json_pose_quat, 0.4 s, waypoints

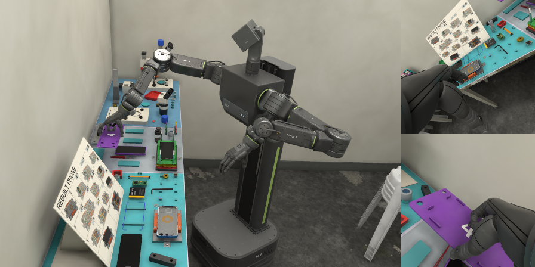R 653 -241 135, 10 14 -98, 92 -38 4, 53, tips 13 -2 104, 17 29 61, 2 97 104, -11 94 100, -16 28 52. L 386 322 206, 0 0 -100, -97 26 0, 81, tips 13 10 103, 18 -89 104, 3 -90 105, -11 -90 102, -24 -88 86. Base. Camera 1209 1214 1016, -52 -71 -48, -83 56 7
{"right": {"position": [0.653, -0.241, 0.135], "rotation": [0.033, -0.827, -0.556, -0.081], "gripper": 0.053, "thumb": [0.013, -0.002, 0.104], "index": [0.017, 0.029, 0.061], "middle": [0.002, 0.097, 0.104], "ring": [-0.011, 0.094, 0.100], "little": [-0.016, 0.028, 0.052]}, "left": {"position": [0.386, 0.322, 0.206], "rotation": [0.001, 0.610, -0.792, 0.000], "gripper": 0.081, "thumb": [0.013, 0.010, 0.103], "index": [0.018, -0.089, 0.104], "middle": [0.003, -0.090, 0.105], "ring": [-0.011, -0.090, 0.102], "little": [-0.024, -0.088, 0.086]}, "base": [0.000, 0.000, 0.000]}

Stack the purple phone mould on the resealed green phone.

{"right": {"position": [0.497, -0.158, 0.140], "rotation": [0.036, -0.826, -0.556, -0.079], "gripper": 0.038, "thumb": [0.012, 0.016, 0.105], "index": [0.017, 0.029, 0.060], "middle": [0.002, 0.089, 0.106], "ring": [-0.009, 0.086, 0.103]}, "left": {"position": [0.386, 0.323, 0.206], "rotation": [0.000, 0.610, -0.792, 0.000]}}
